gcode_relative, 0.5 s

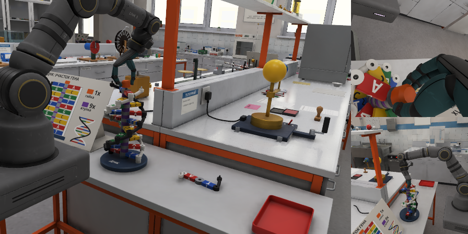R 468 37 304, 12 -14 -98, -61 77 -18, 25, tips 12 21 104, 17 58 105, 4 59 106. Base. Camera -341 -646 487, 83 49 -27, 52 -85 7

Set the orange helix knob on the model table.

G91 G1 X-0.3 Y-0.6 Z0.1 A0.1 B0.4 C3.9 S10.4
